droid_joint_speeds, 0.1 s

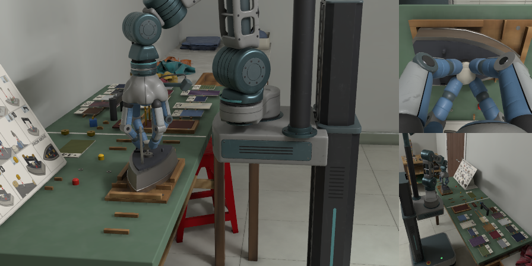R joints -79 41 -5 132 0 53 -7, 297 329 101, 0 0 -100, 70 71 0, 21, tips 0 -19 157, 20 0 157, 0 21 157, -20 0 157. Torso joints 581. Base. Camera -12 1470 493, 15 -94 -31, -99 -15 -2

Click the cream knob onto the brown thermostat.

[0.00, 0.01, -0.01, 0.04, -0.02, -0.07, 0.00, 0.96, 0.000, 0.000, 0.000, -0.012, 0.000, -0.001, 0.000, 0.000, 0.000, 0.000, 0.000, 0.000, 0.000, 0.000, 0.000, 0.00]
